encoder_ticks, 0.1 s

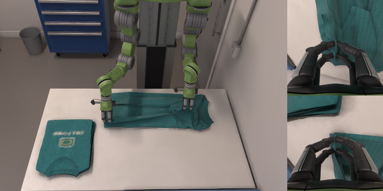R joints 21 -20 37 95 146 119 -57, 453 -314 44, 29 0 -96, -96 5 -29, 0, tips 18 -8 145, 18 7 143, -18 8 144, -18 -8 144. L joints -7 -40 52 106 133 126 136, 398 167 93, 29 1 -96, -95 11 -28, 0, tips 19 9 144, 18 -7 143, -18 -8 144, -18 8 144. Torso joints 726. Base. Camera 1396 -152 1336, -66 3 -75, 2 100 3
2290,1820,2466,3134,3709,3399,1400,0,18,-8,145,18,7,143,-18,8,144,-18,-8,144,1965,1589,2636,3255,3564,3480,3596,0,19,9,144,18,-7,143,-18,-8,144,-18,8,144,726,0,0,2048

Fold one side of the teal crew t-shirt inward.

2297,1802,2450,3159,3742,3357,1415,0,18,21,124,18,-32,114,-18,-32,113,-18,33,113,1962,1567,2587,3297,3600,3417,3632,0,18,-20,124,18,32,113,-18,33,113,-18,-33,112,726,0,0,2048
